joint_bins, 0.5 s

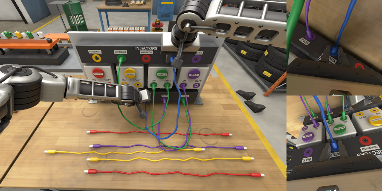R joints 98 32 -93 97 -112 78 -112, 561 -112 299, 53 0 -85, 1 100 1, 25. L joints 77 15 -115 76 -136 32 -80, 563 -10 57, 52 -35 -77, 1 91 -41, 25. Torso joints 480. Base. Head 0 46. Camera 120 0 555, 70 0 -72, 0 -100 0

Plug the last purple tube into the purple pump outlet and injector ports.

137 137 132 152 132 146 149 58 136 146 135 171 116 156 148 59 128 128 128 128 128 128
